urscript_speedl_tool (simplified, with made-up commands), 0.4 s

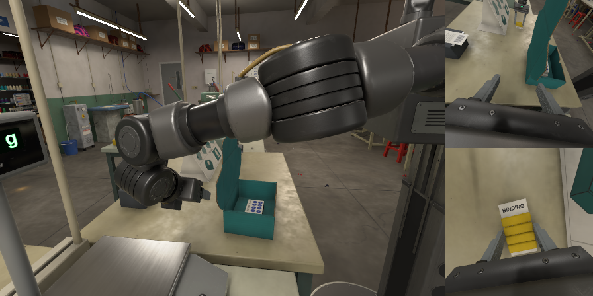R 47 436 1121, -3 97 -26, -99 0 10, 59. L -88 269 501, 24 57 78, 96 -1 -29, 76. Base. Camera 454, -1 28 96, 100 3 0

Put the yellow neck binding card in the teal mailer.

right: speedl(in_tool([0.059, -0.015, -0.098, -0.01, 0.00, 0.04]), a=5)
right: rq_move(147)
left: speedl(in_tool([0.000, 0.000, 0.000, 0.00, 0.00, 0.00]), a=5)
left: rq_move(79)
set_base([0.000, 0.000, 0.000])
